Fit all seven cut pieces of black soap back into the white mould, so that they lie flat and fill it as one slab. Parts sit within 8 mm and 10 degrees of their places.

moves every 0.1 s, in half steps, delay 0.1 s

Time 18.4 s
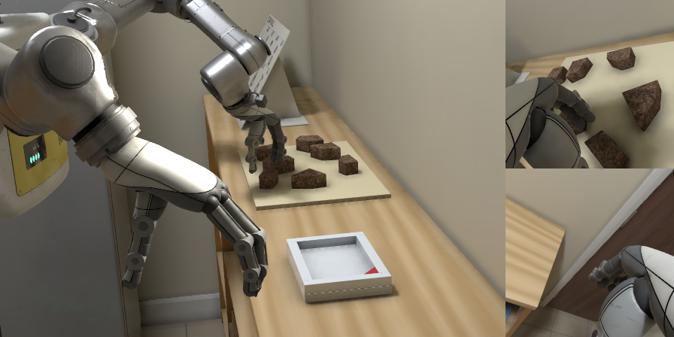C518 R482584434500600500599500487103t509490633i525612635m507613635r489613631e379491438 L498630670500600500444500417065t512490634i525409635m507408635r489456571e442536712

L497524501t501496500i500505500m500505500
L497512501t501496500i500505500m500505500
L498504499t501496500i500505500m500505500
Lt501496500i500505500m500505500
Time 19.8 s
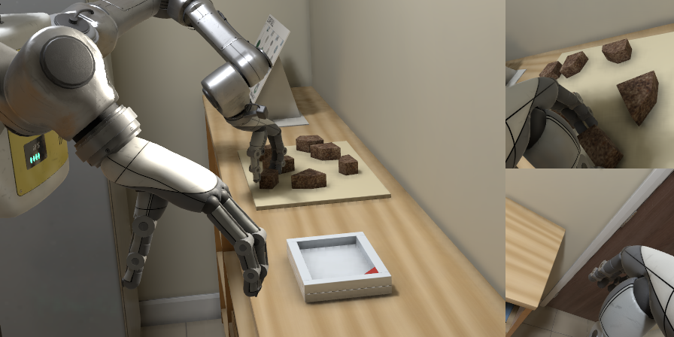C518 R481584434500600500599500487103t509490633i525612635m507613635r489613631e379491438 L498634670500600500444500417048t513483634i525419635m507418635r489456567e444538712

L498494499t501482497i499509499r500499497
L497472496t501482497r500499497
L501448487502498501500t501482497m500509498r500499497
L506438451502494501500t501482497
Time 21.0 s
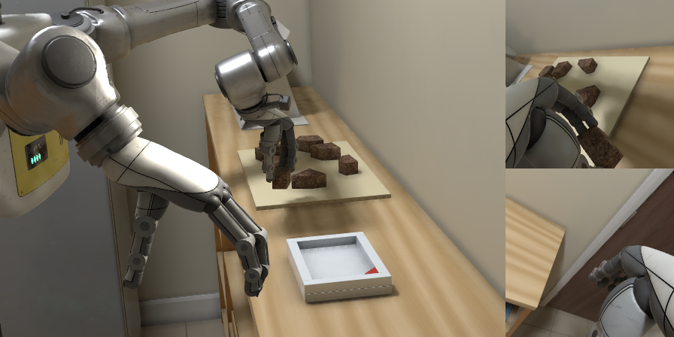C518 R482584434500600500599500487103t509490633i525612635m507613635r489613631e379491438 L505620623500600500457500410048t513483634i525418635m507418635r489454560e489540674

L520498367500490500500t501482497e571448338
L522498368498488499500t501482497e551468353
L522498368497488501500t501482497e537480354
L521498370497490501500t501482497e526494361
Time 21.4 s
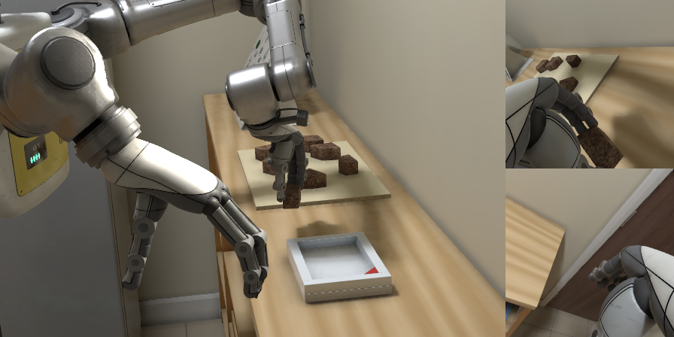C518 R482584434500600500599500487103t509490633i525612635m507613635r489613631e379491438 L509620598500600501464501407048t513483634i525418635m507418635r489454560e499532649

L521498370498490499500t501482497e517502370
L521500370498490499500t501482497e505502366
L520500372498490499500t501482497e497508368
L520506376498490499500t501482497e492524382
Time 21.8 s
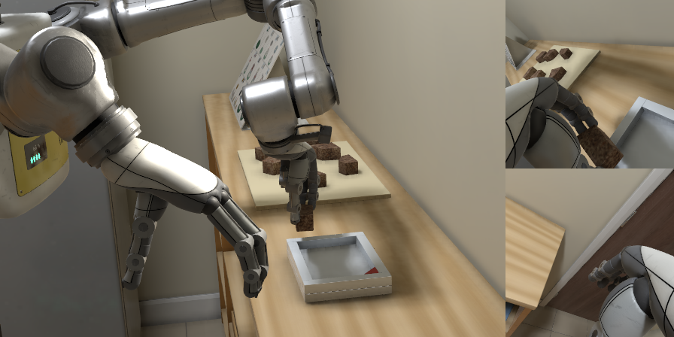C518 R482584434500600500599500487103t509490633i525612635m507613635r489613631e378491439 L514620567499600501473501404048t513483634i525418635m507418635r489454560e502532613

L518514389497492501500t501482497
L512524420496494500500t501482497
L508528452496496498500t501482497
L503520481t500482497
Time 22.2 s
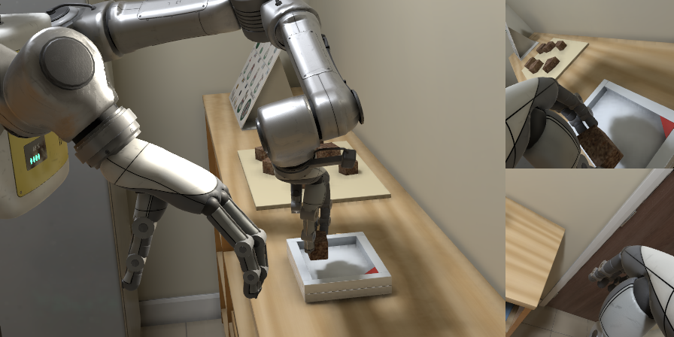C518 R482584434500600500599500487103t509490633i525612635m507613635r489613631e378491439 L517623547499600501478501402048t513483634i525418635m507418635r489454560e500537597

Lt500482497
L498498504498500499500t500482497
Lt500482497
Lt500482497
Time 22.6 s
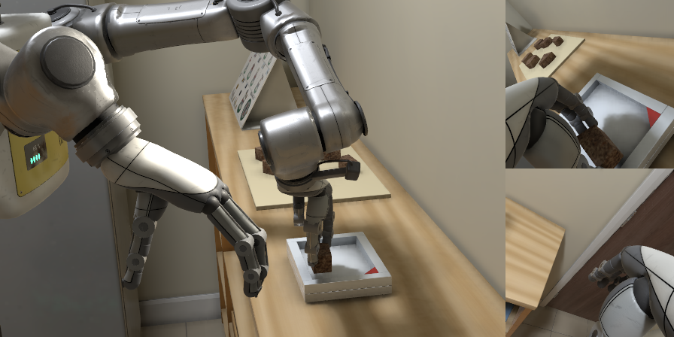C518 R481584434500600500599500487103t509490633i525612635m507613635r489613631e378490439 L518626544500600500479500402048t513483634i525418635m507418635r489454560e500540595

Lt500482497
L498498504t500482497
L497498505t500482497
Lt500482497
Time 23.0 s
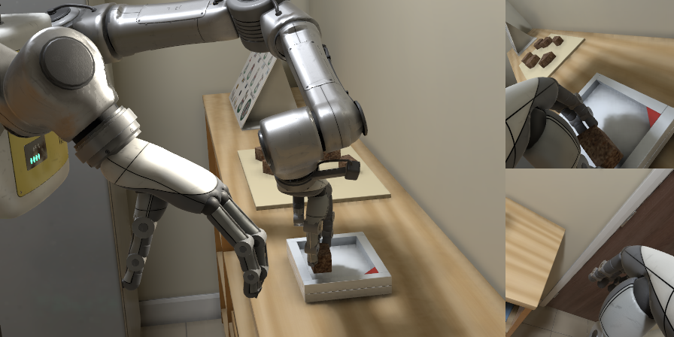C518 R482584434500600500599500487103t509490633i525612635m507613635r489613631e378491439 L517626545500600500479500402048t513483634i525418635m507418635r489454560e500540595

Lt500482497
Lt500482497
Lt500482497
Lt500482497
L499500502t500482497
Lt500482497
L498502504t500482497
L498504504498500499500t500482497
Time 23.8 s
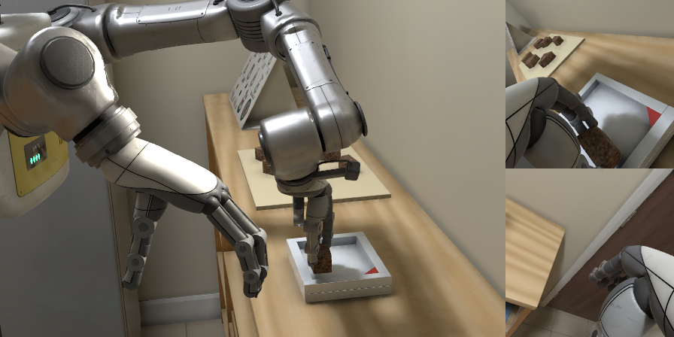C518 R481584434500600500599500487103t509490633i525612635m507613635r489613631e378491439 L518626545500600500479500402048t513483634i525418635m507418635r489454560e500540595

L498508504t500482497
L499512502t500482497
L497518501t500482497
L496520500t500482497
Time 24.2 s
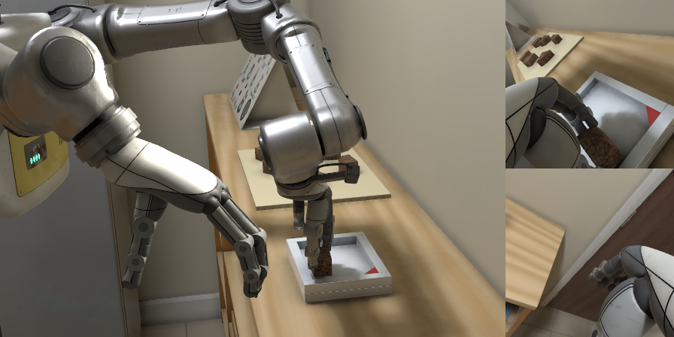C518 R481584434500600500599500487103t509490633i525612635m507613635r489613631e378491439 L518629545500600499479499402048t513483634i525418635m507418635r489454560e500542595

L496518500t500482497
L497512501t500482497
Lt500482497
Lt500482497i500509499
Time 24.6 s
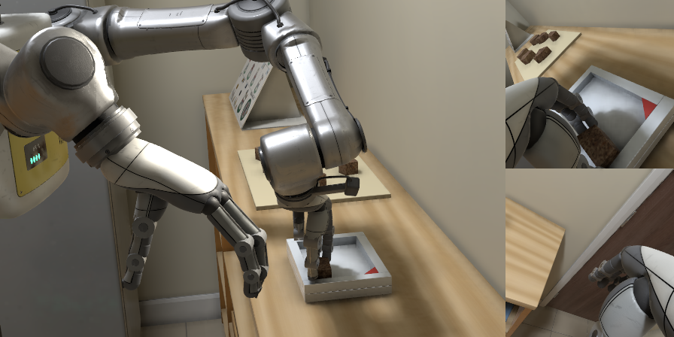C518 R481584434500600500599500487103t509490633i525612635m507613635r489613631e378490439 L517632544500600499479499402048t513483634i525418635m507418635r489454560e500544594

Lt500482497
Lt500482497
Lt500491499i499505499m500504499
Lt500501500i499500500m500501500
L497500501501500498500i500499500m500499500
Li500499500
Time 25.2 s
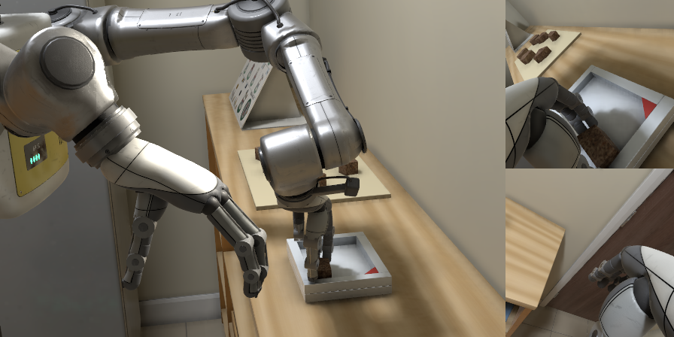C518 R482584434500600500599500487103t509490633i525612635m507613635r489613631e378491439 L517632544500600500479500402051t513484634i526418636m507418635r489454560e500544594

L497498501t500500499i500499500m500499500
L498496504t500501500i500499500m500499500
L498482508t499505500i500495500m500495500r500500501
L497460514500498500500t499507500i500491500m500491500r500502505
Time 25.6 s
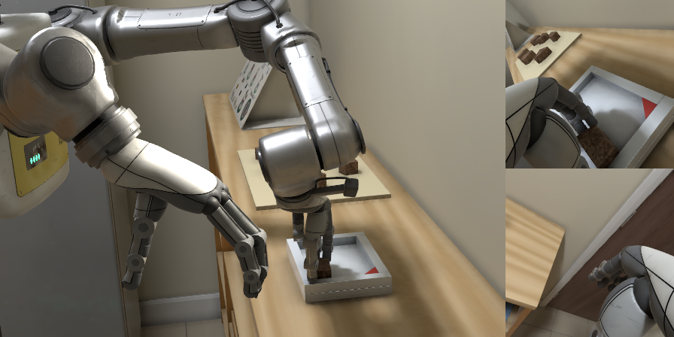C518 R482584434500600500599500487103t509490633i525612635m507613635r489613631e378491439 L517631545501600500479500402056t513486634i526415636m507415635r489454560e500543594

L493452542500486500500t499508500i500489500m500489500r500503507
L489462587499468502500t499509500i500489500m500489500r500502507e513466571
L487478623499454502500r500501506e513462596
L485488640500448500500e510472610
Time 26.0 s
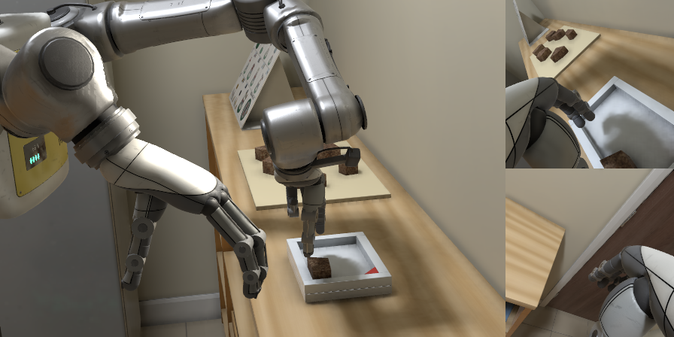C518 R481584434500600500599500487103t509490633i525612635m507613635r489613631e378490439 L516624556501600500494500400077t511496634i526402636m507402636r489456568e502538602

L483496643502446501500e506490622
L481498642501446503500r500500501e499498630
L482498641501448503500
L481500642501448503500
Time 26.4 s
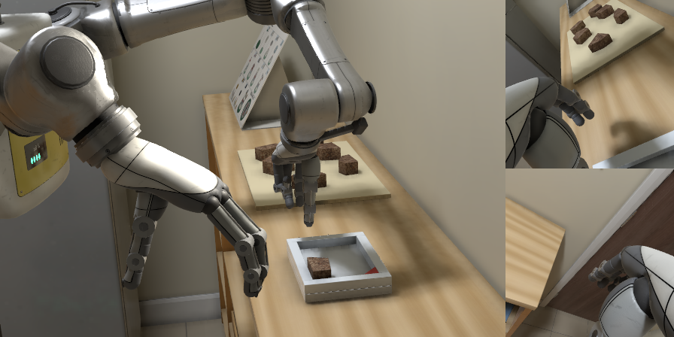C518 R482584434500600500599500487103t509490633i525612635m507613635r489613631e378491439 L513623588501600499535499406081t511498634i526401636m507401635r489457571e502533635

L483500643502446501500
L483500643502446501500
L483500643502446501500
L481502642501448503500e442498619
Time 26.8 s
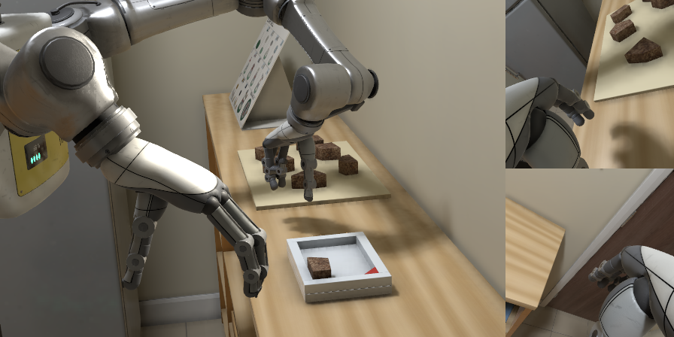C518 R482584434500600500599500487103t509490633i525612635m507613635r489613631e378491438 L510623614501600499564499423081t511498634i526401636m507401635r489457571e497533656

L482500641501448503500e436496608
L483498639502448501500e428494602
L483498639500448500500e426500594
L481500638500448500500e424502584
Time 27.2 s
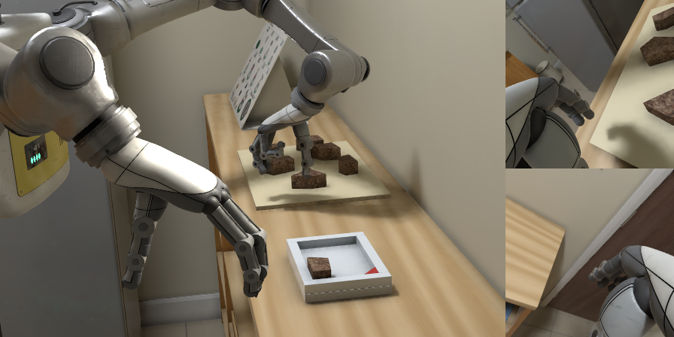C518 R481584434500600500599500487103t509490633i525612635m507613635r489613631e379491439 L507623643500600500588500452081t511498634i526401636m507401635r489457571e483532680

L481500638502448501500
L481500638502450501500
L483498639500448500500
L483498639501448498500
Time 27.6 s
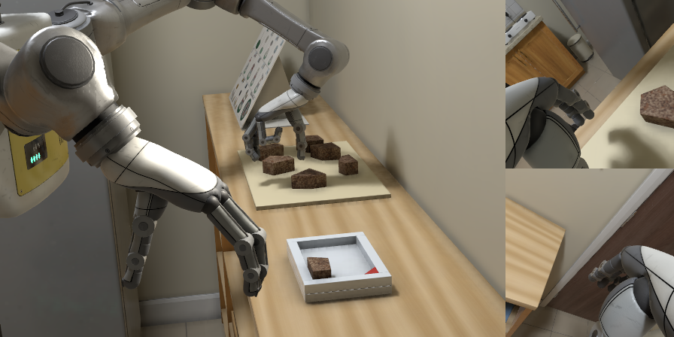C518 R482584434500600500599500487103t509490633i525612635m507613635r489613631e379491438 L504623675500600499600500493081t511498634i526401636m507401635r489457571e463533700

L482498636503450499500
L482498636503450499500
L484500633502450501500
L484502628501452498500
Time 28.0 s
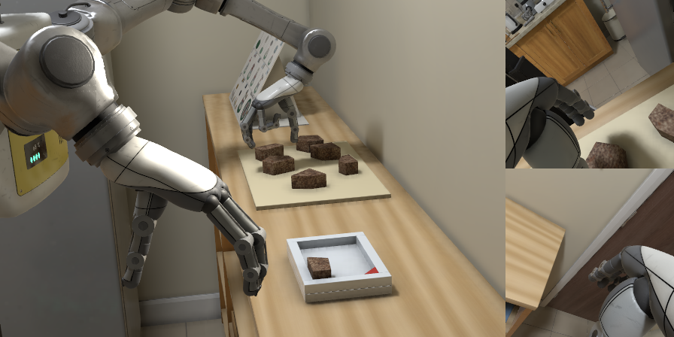C518 R481584435500600500599500487103t509490633i525612635m507613635r489613631e379491438 L501623701500600499597500525081t511498634i526401636m507401635r489457571e454534706

L487506607501460498500
L489512578503470499500
L494512545503482499500
L496506516503492499500
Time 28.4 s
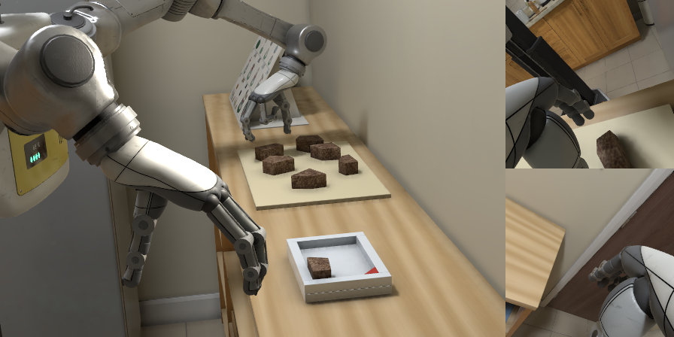C518 R481584435500600500599500487103t509490633i525612635m507613635r489613631e379491438 L499625722500600499586500551081t511498634i526401636m507401635r489457571e451540709

L497498501
hold
hold
hold
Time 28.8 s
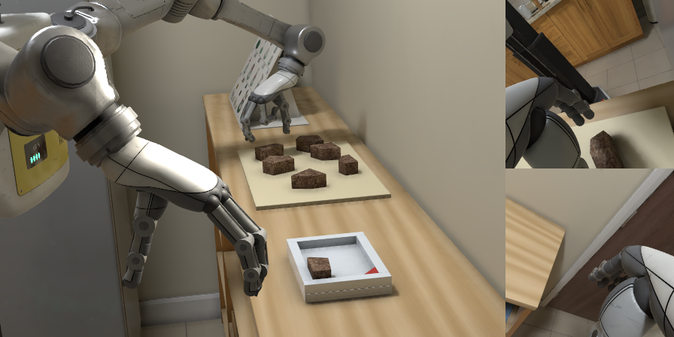C518 R481584435500600500599500487103t509490633i525612635m507613635r489613631e379491438 L499625722500600500586500552081t511498634i526401636m507401635r489457571e451540709

hold
L498498495
hold
hold
L498498499
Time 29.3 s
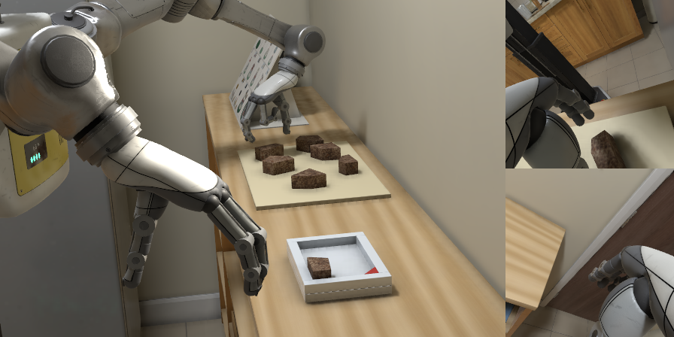C518 R482584435500600500599500487103t509490633i525612635m507613635r489613631e379491438 L499625722500600500586500552081t511498634i526401636m507401635r489457571e451540709

hold
L498500499t500499500m500501500
L499510497t501495500i500504500m500505500
L499522497500498500500
L498532499t501495500i500504500m500505500
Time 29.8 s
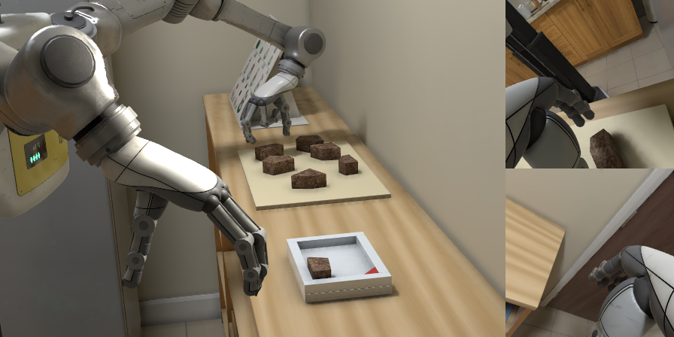C518 R481584435500600500599500487103t509490633i525612635m507613635r489613631e379491438 L499627722500600500586500552076t511495634i526403636m507404635r489457571e451540709

L498534499t501495500i500504500m500505500
L498524499t501495500i500504500m500505500
L498512499t501496500i500504500m500505500
Lt501496500i500504500m500505500
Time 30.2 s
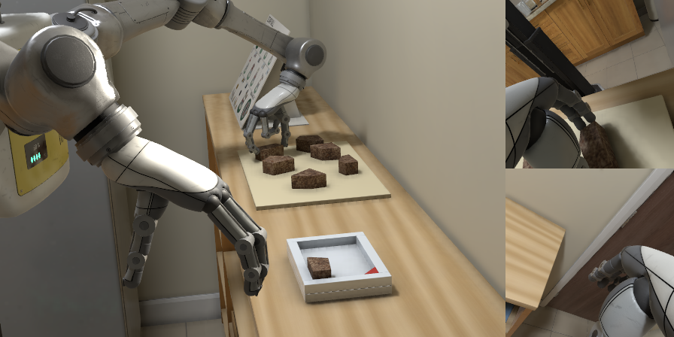C518 R482584435500600500599500487103t509490633i525612635m507613635r489613631e379491438 L499634722500600500585500552063t512489634i526409636m507410636r489457571e453544708

Lt501495500i500505500m500505500
Lt500501500i500505500m499500500
Lt500501500i500505500
Lt500494500i500501500m500503499
Lt501485499i499503499m500507498r500499497
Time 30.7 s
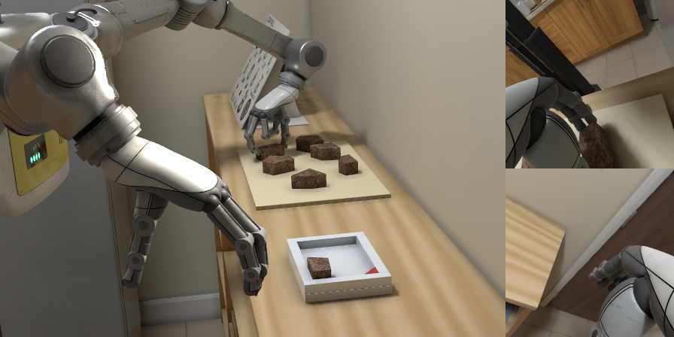C518 R482584435500600500599500487103t509490633i525612635m507613635r489613631e379491438 L499634722500600500585500552061t512490634i526413636m506412636r489457571e453544708

Lt502479498i499506499m500509498r500500497
Lt501482498i499508499r500500497
Lt501482498i499509500m500510499r500500497
Lt501482498i499509499m500510498r500500497
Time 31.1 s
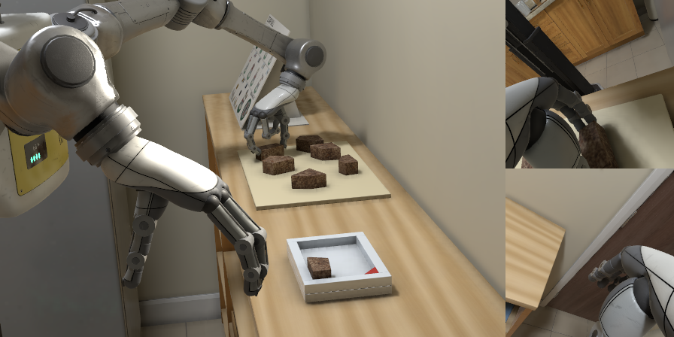C518 R482584435500600500599500487103t509490633i525612635m507613635r489613631e379491438 L499634722500600500585500552058t513486634i526413635m507413635r489456568e453544708

Lt501482498r500500497
Lt501482498r500499497
L498494499t501481497r500499497
L496474498t501481497r500499497
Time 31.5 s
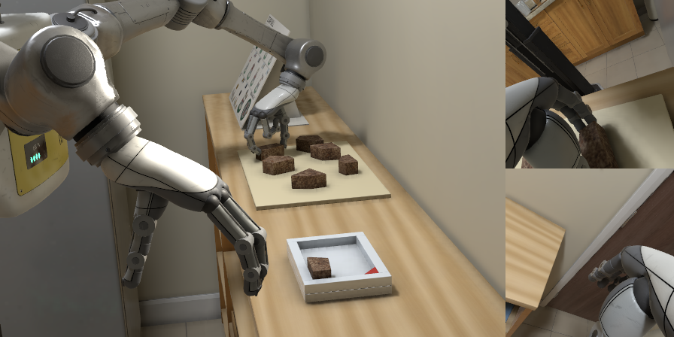C518 R482584435500600500599500487103t509490633i525612635m507613635r489613631e379491438 L499634722500600500585500552057t512487634i525413635m507413635r489456564e453544708

L499450493500502500500t501481498r500499498e494472499
L504438463500514500500t501481498
L509438425500528500500t501481498r500498499
L516456392500538500500t501481498
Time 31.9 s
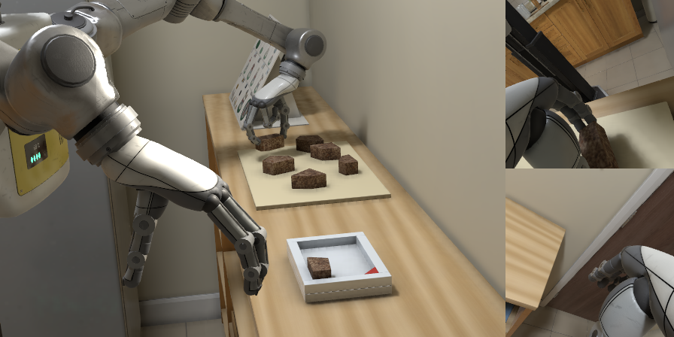C518 R481584435500600500599500487103t509490633i525612635m507613635r489613631e379491438 L500625717500600500589500547057t512487634i525413635m507413635r489454561e451537708

L520476376499544502500t501481498
L521492370499546502500t501481498
L522496368499546502500t501481498e552488467
L522498368497546501500t501481498
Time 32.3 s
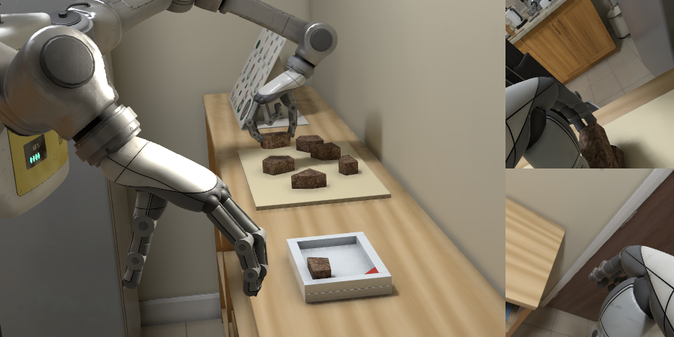C518 R482584434500600500599500487103t509490633i525612635m507613635r489613631e379491438 L503620695500600500598500521057t512487634i525413635m507413635r489453560e455534706

L519496369497546501500t501481498
L518498371498546499500t501481498
L519498371500546500500t501481497
L521498370500546500500t501481497e581500428
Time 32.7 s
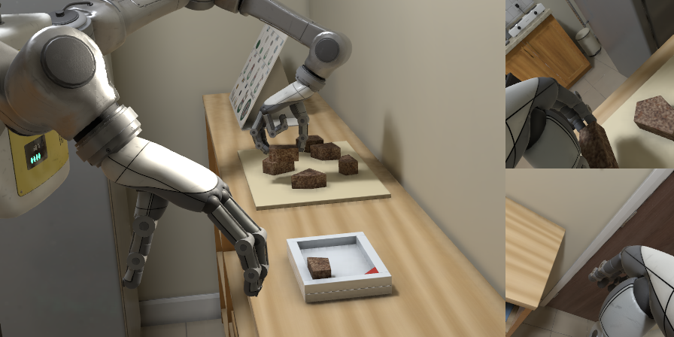C518 R482584434500600500599500487103t509490633i525612635m507613635r489613631e379491439 L508620665500600500599500483057t512487634i525413635m507413635r489453560e471533694

L521498370498546499500t501481498i500508500e581500419
L520498372497546501500t501481498e577502414
L519498371497546501500t501482498e575506405
L520498372500546500500t501481497i499508499e570506397
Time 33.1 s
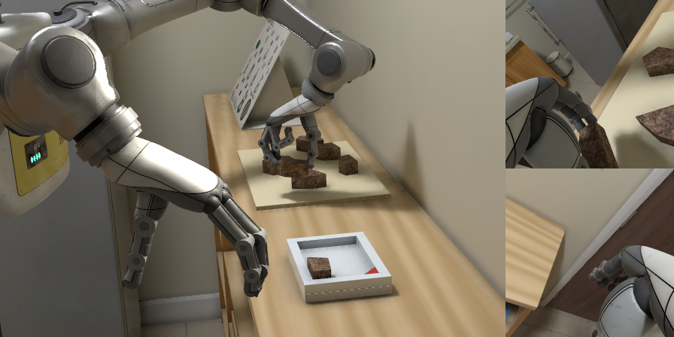C518 R482584434500600500599500487103t509490633i525612635m507613635r489613631e379491438 L512620641500600500589500455057t513487634i526413636m507413635r489453560e483533681

L520498372498544499500t501481498e563502389
L519498374498544499500t501481498e555504387
L519496374498546499500t501481497
L519498374498546499500t501481497
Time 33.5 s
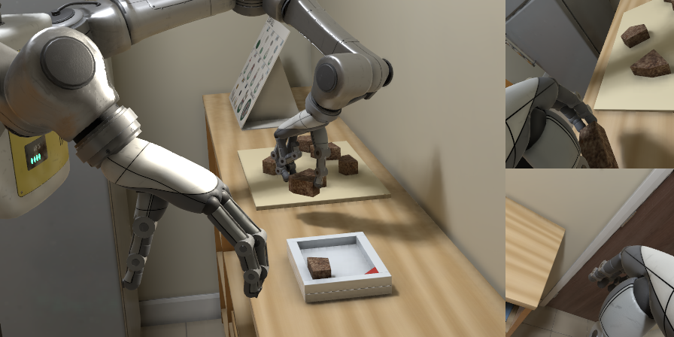C518 R482584434500600500599500487103t509490633i525612635m507613635r489613631e379491439 L516620614499600500570500429057t512487634i526413636m507413635r489453560e496533659

L519498374499546497500t501481497
L519500374499546497500t501482498
L521498375498546499500t501482498
L521498375498546499500t501481498
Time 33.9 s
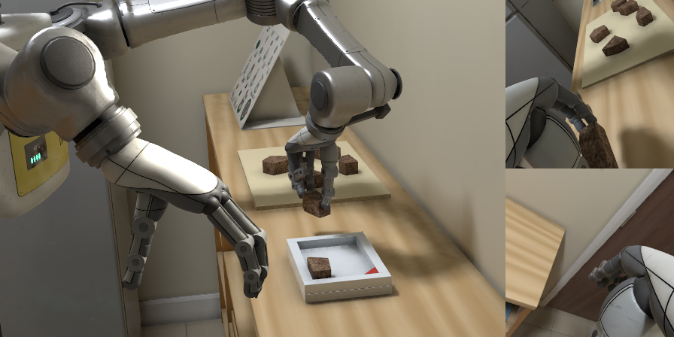C518 R482584434500600500599500487103t509490633i525612635m507613635r489613631e379490439 L521620587500600500543500410057t513486634i526413636m507413635r489453560e503535633

L521498375499546497500t501481498
L520500381499544497500t501481497
L517502391498540499500t501481497
L514508416496532498500t501481497
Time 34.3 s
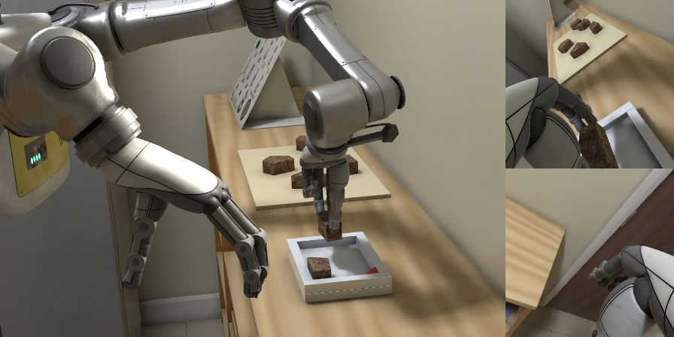C518 R482584434500600500599500487103t509490633i525612635m507613635r489613631e379490439 L525620561499600501511501401057t513487634i526413636m507413635r489453560e503537608

L511510442497524496500t501482498
L506506473t501482498
L501502494498504499500t501481498
Lt501481498
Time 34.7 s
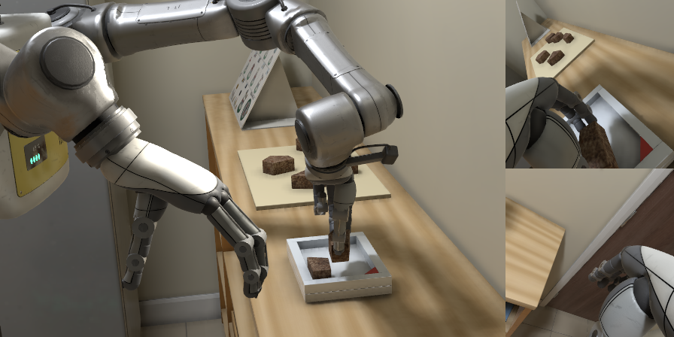C518 R482584434500600500599500487103t509490633i525612635m507613635r489613631e378490439 L527622547500600500493500400057t513487634i526413635m507413635r489453560e500539595

L500498504t501481498
Lt501481498
Lt501481497
L498498504t501481497
L498498508t501481497
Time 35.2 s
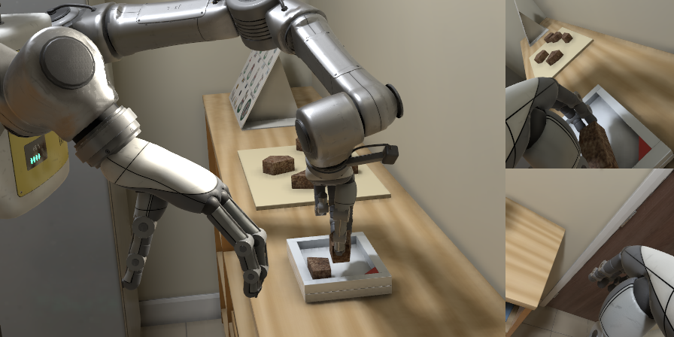C518 R481584434500600500599500487103t509490633i525612635m507613635r489613631e378490439 L527623547500600500493500400057t513487634i526413635m507413635r489453560e500539595

Lt501482498
Lt501482498
Lt501481498
Lt501481498
